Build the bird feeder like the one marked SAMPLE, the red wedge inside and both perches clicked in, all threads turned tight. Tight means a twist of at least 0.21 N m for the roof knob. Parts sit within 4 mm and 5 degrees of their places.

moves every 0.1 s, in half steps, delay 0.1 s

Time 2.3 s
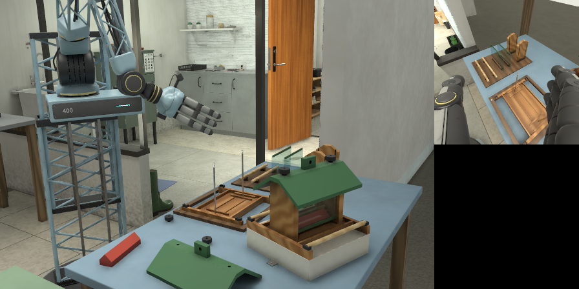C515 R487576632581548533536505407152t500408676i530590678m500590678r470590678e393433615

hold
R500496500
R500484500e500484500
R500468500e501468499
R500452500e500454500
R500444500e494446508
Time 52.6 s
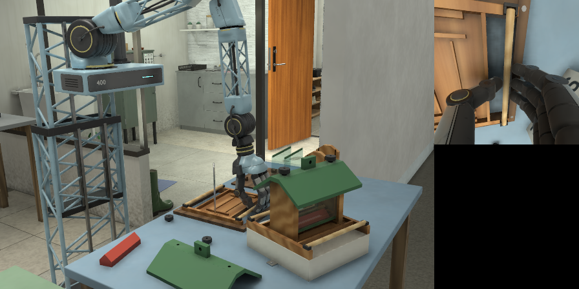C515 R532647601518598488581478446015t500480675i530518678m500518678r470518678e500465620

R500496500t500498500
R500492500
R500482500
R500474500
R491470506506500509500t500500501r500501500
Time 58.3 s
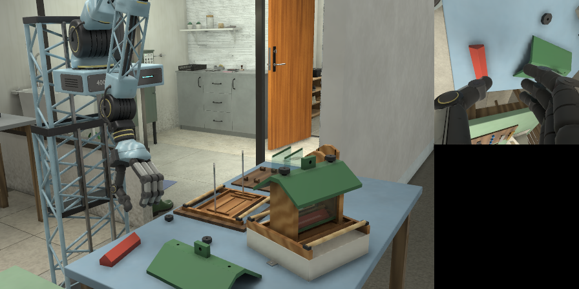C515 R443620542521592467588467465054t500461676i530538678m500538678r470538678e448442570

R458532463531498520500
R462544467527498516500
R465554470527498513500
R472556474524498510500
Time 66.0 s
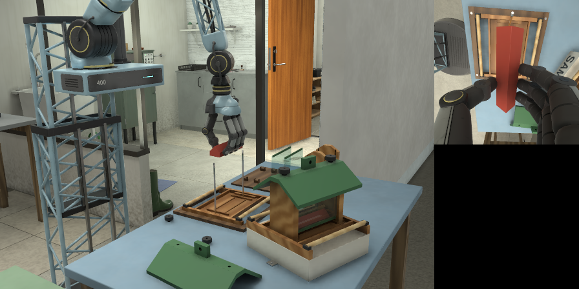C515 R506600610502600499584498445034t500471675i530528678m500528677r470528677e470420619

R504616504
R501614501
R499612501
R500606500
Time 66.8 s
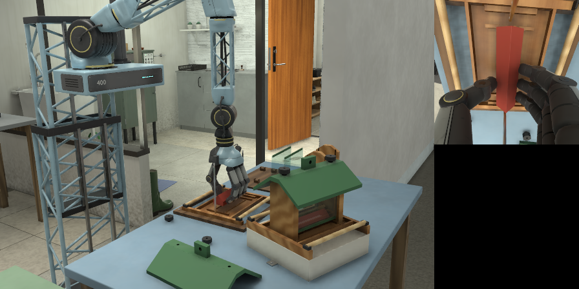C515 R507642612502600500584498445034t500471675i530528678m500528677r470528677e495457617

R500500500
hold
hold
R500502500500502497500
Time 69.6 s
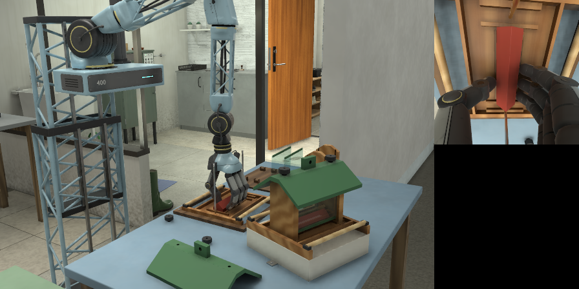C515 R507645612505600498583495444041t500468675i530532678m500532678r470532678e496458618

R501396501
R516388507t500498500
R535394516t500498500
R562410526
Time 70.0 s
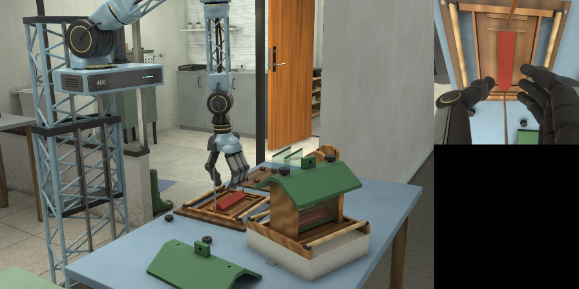C515 R508627612506600498583494444044t500466675i530533678m500533678r470533678e489443620

R580428533i500501500m500501500
R596446540
R603460545501502499500
R606470545499510493500
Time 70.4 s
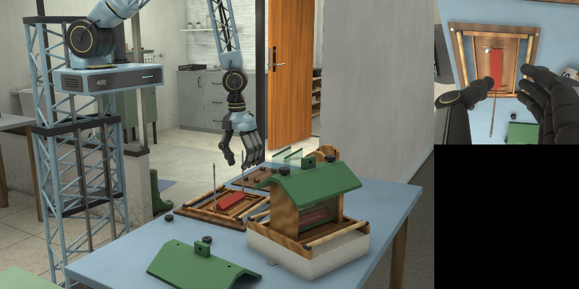C515 R523611618505600498583494444046t500464675i530534678m500534678r470533678e484432628

R600478542497522483500
R583484539495532466500
R565490532496538450500
R552492527499542442500
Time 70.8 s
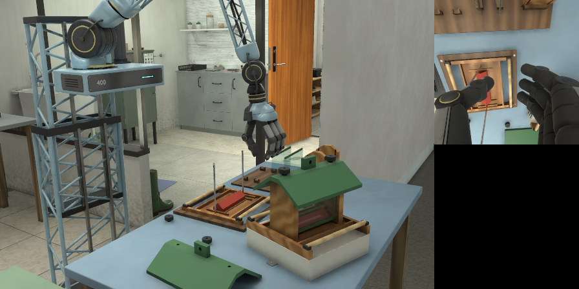C515 R543606627516599495574485434046t500464675i530534678m500534678r470533678e487431640

R551492523502544439500
R555490524512548446500e517518526
R563488527522554456500e516522502
R575486530533560468500
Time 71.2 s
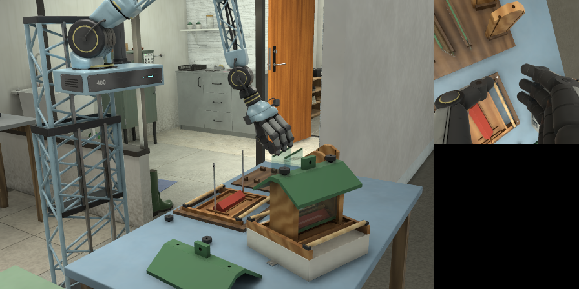C515 R557604633551585487535466413047t500464675i530534678m500534678r470533678e490434649

R579490532540562480500
R580490530541562496500
R578492527540558512500
R563492527534546520500
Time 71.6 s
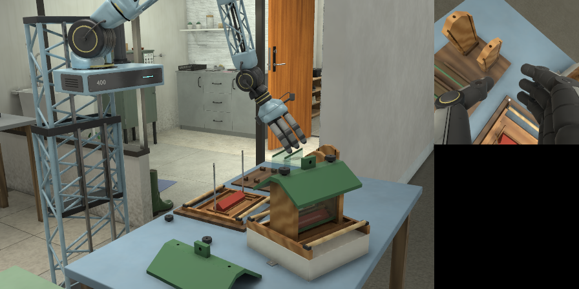C515 R570602638554583486496486401047t500464675i530534678m500534678r470533678e491436648

R547496522522530523500
R532498513513520524500
R528498512510518524500e516536599
R528498512510518524500e516540571
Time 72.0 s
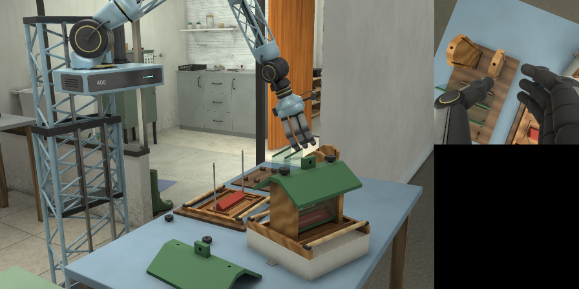C515 R580602643538592491473501404047t500464675i530534678m500534678r470533678e494440666

R532504507510520530500e525556551
R540510512510524535500e537576534
R544514516508526540500e544590507
R538526513505526534500e542592495
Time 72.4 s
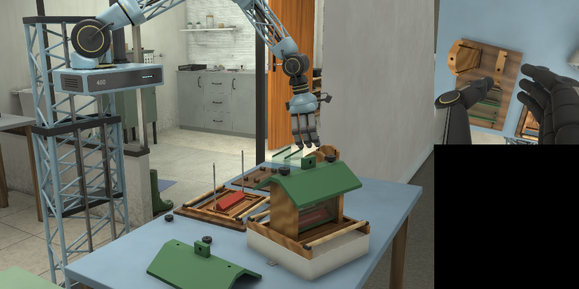C515 R586603645517598494459501409047t500464675i530534678m500534678r470533678e499450677

R527532504504524524500e535586493
R513526504503516514500
hold
hold
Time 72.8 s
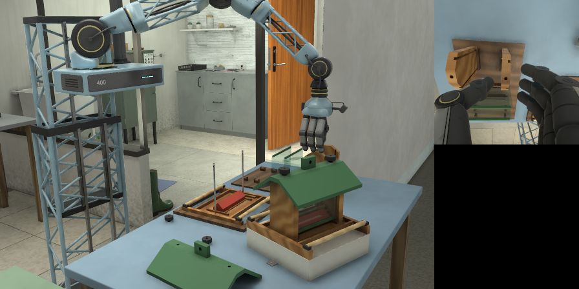C515 R592608647497600496445495417047t500464675i530534678m500534678r470533678e506467676

hold
hold
R500524500500500497500t500502500i500497500m500497500r500497500
R500546500t500504500i500495500m500495500r500496500
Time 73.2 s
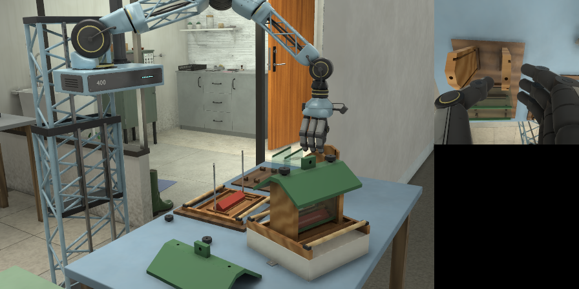C515 R592608647497600496445495417047t500464675i530534678m500534678r470533678e506467676

R500558500
R503550500t500502500i500499500m500499500r500499500
R500530500t500509498i500495499m500495499r500495499
Rt500501500i500499500m500499500r500499500
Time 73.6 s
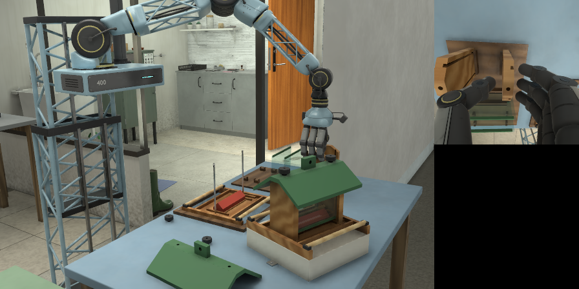C515 R592618647498600496445495417039t500467675i530530678m500530678r470530678e508474675

Rt500505499i500496499m500497499r500497499
Rt500498502i500501501m500501501r500501501
Rt500498501
Rt500500501i500498501m500498501r500498501
Rt500505500i500494500m500494500r500494500
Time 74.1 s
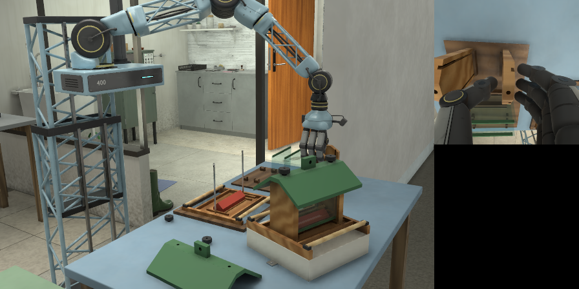C515 R592619647498600496445495417035t500470676i530528678m500529678r470528678e508475675

Rt500509500i500490500m500490500r500490500
Rt500511500i500489500m500489500r500489500
Rt500502499i500498499m500498499r500498499
Rt500513495i500492497m500493497r500493497
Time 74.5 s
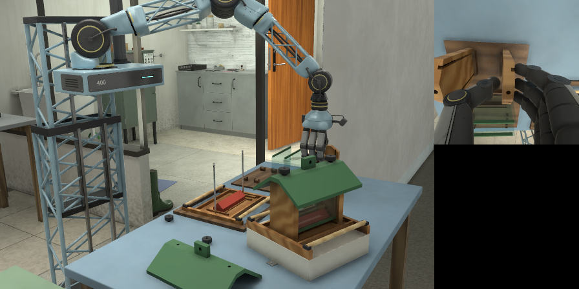C515 R592619647498600496445495417019t500477676i530520679m500520678r470520678e508475675

Rt500499500i500499500m500497500r500497500
Rt500505499i500497500m500497500r500497500
Rt500516494i500491497m500491497r500491497
Rt500529486i500485494m500486494r500486494
R500488500t500529485i500484493m500485493r500485493
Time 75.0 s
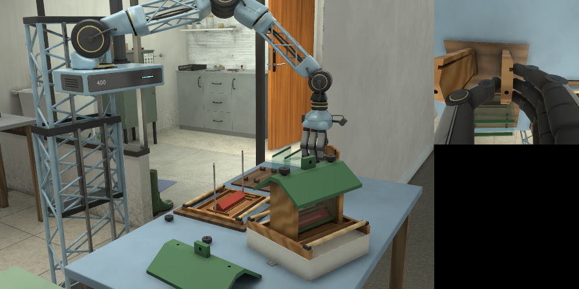C515 R592619647498600496445495417014t500480675i530517678m500517678r470517678e508475675

R500464500t500529485i500483493m500484493r500484493
R500444500m500483493r500483493
R499442499
R497456500
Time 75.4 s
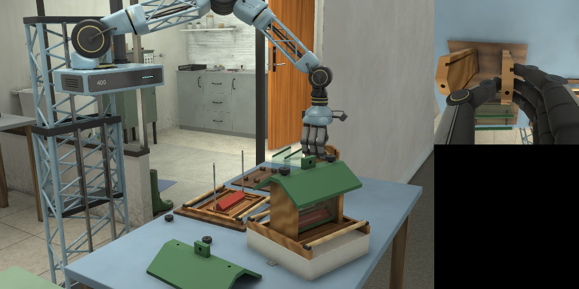C515 R592614647498600496445495417012t500482674i530516678m500516677r470516677e507470676

R500478500
hold
hold
hold
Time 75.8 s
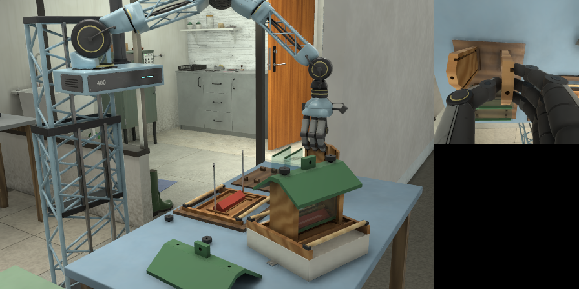C515 R592608647498600496445495417012t500482674i530516678m500516677r470516677e506467676

R496474499
R493448499
R480418497
R463406494
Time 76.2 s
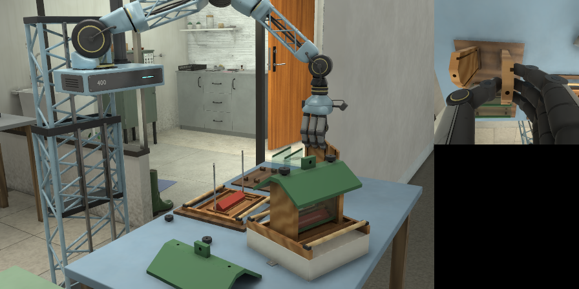C515 R592604647498600496445495417012t500482674i530516678m500516677r470516677e504463676

R445404490
R427412485
R410428482
R401440482
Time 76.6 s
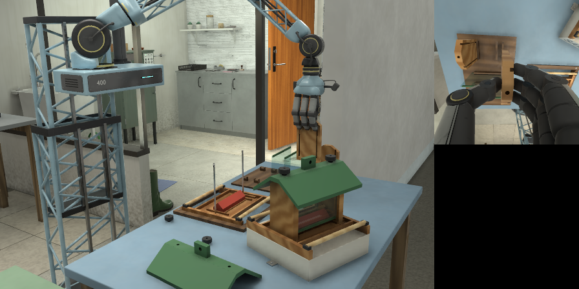C515 R580584645499600496445496417012t500482674i530516678m500516677r470516677e492440677

R393454482
R391464481
R390470479
R388472478
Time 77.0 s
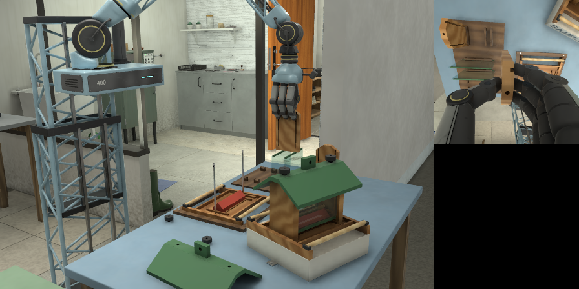C515 R559575641499600495445496417012t500482674i530516678m500516677r470516677e480423676

R387474479
R387476479
R390478479
R397484481
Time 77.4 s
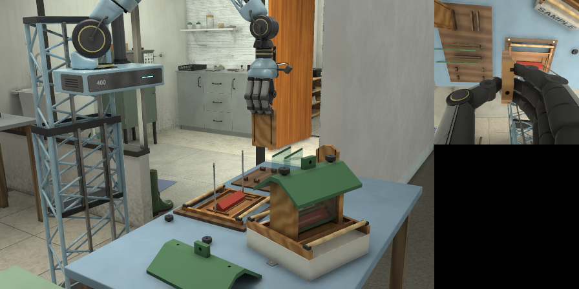C515 R539570638499600495445496417012t500482674i530516678m500516677r470516677e471414674

R424500485499500501500
R452512491
R479514496
hold
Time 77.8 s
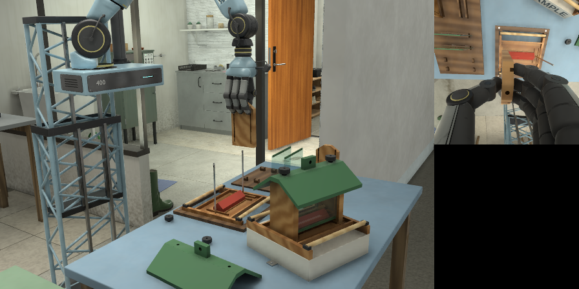C515 R523570635499600495445495417012t500482674i530516678m500516677r470516677e463407671

hold
hold
hold
hold
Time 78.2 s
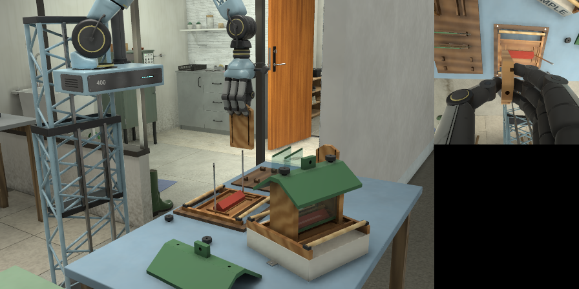C515 R522570634499600495445495417012t500482674i530516678m500516677r470516677e463407671

hold
R500502500499500501500
R503508500
R503510500
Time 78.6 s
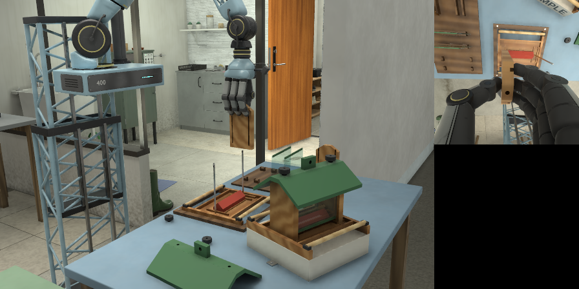C515 R522571635498600494445494417012t500482674i530516678m500516677r470516677e464408672

R501510499
R499510499
R499510499t500528486
R500510500
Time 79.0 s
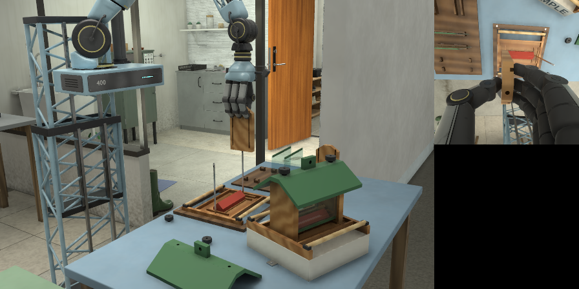C515 R523573634498600494445494417012t500482674i530516678m500516677r470516677e465409672

R500508500
R500508500
R500508500
R500506500
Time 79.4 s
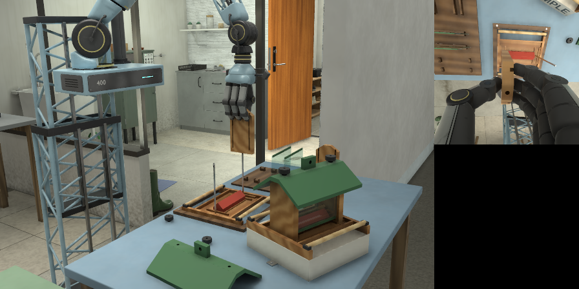C515 R523575634498600494445494417012t500482674i530516678m500516677r470516677e467410671

hold
hold
hold
R499522499
R499548499
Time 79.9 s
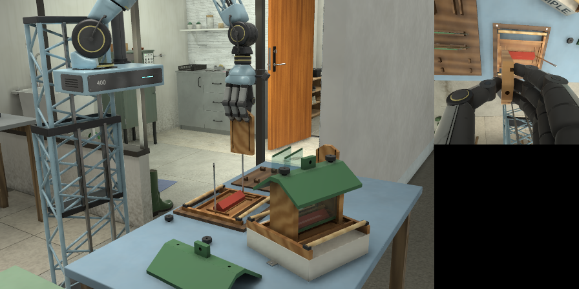C515 R523576635498600494445494417012t500482674i530516678m500516677r470516677e467411671

R500574500
R503586500
R500594500
R497596500
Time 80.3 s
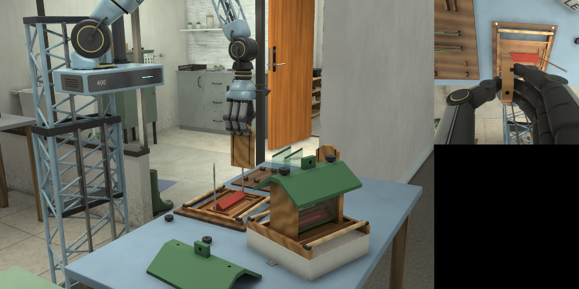C515 R523591635497600494445494417012t500482674i530516678m500516677r470516677e476418669

R497594500
R499590499
R499574499
R500554500
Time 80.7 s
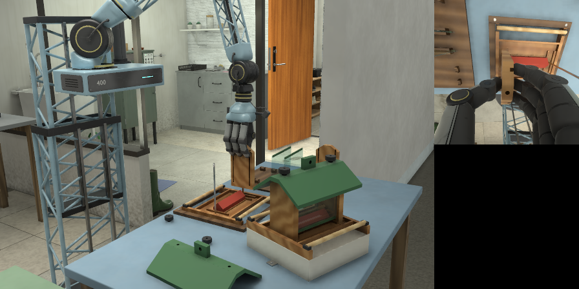C515 R523610635497600494445494417012t500482674i530516678m500516677r470516677e488431664

R499528501
hold
hold
hold
